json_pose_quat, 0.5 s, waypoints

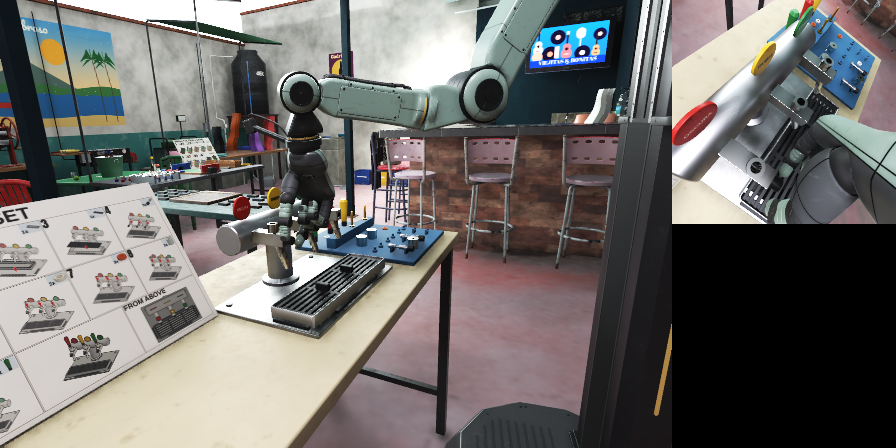R 572 288 940, 11 49 -87, -13 -86 -50, 18, tips 20 30 148, 20 83 150, 8 53 89, -13 49 80. Base. Camera 261 948 1149, 31 -92 -25, -95 -31 -4
{"arm": {"position": [0.572, 0.288, 0.940], "rotation": [0.256, -0.963, 0.077, -0.035], "gripper": 0.018, "thumb": [0.020, 0.030, 0.148], "index": [0.020, 0.083, 0.150], "middle": [0.008, 0.053, 0.089], "ring": [-0.013, 0.049, 0.080]}, "base": [0.000, 0.000, 0.000]}

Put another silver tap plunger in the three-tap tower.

{"arm": {"position": [0.527, 0.248, 0.941], "rotation": [0.227, -0.970, 0.077, -0.034], "thumb": [0.020, 0.031, 0.148], "index": [0.020, 0.082, 0.150], "middle": [0.008, 0.052, 0.089]}}
